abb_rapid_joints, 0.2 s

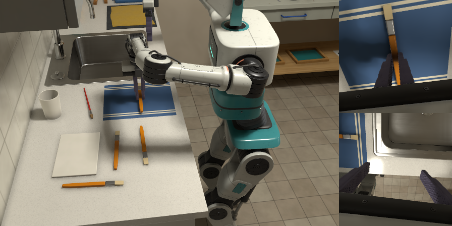R joints 121 66 -95 108 -70 108 -135, 388 -332 193, 0 0 -100, 0 -100 0, 128. L joints 99 2 -100 82 101 -81 -7, 433 -56 25, 0 0 -100, -100 -8 0, 14. Torso joints 364. Base. Camera 354 1242 923, -3 -79 -61, -100 4 0
T_ROB_R: MoveAbsJ [120.9,66.4,-94.7,108.2,-70.2,108.3,-135.5], vmax, fine, tool0;
T_ROB_R: g_MoveTo 128.0;
T_ROB_L: MoveAbsJ [99.3,1.9,-100.5,82.5,100.7,-81.3,-6.5], vmax, fine, tool0;
T_ROB_L: g_MoveTo 14.3;
Set_torso [364.4];
Set_base [0.0,0.0,0.0];

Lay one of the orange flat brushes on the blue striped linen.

T_ROB_L: MoveAbsJ [98.4,1.9,-101.0,82.7,99.9,-80.6,-6.1], vmax, fine, tool0;
T_ROB_L: g_MoveTo 29.3;
Set_base [-0.1,0.0,0.0];
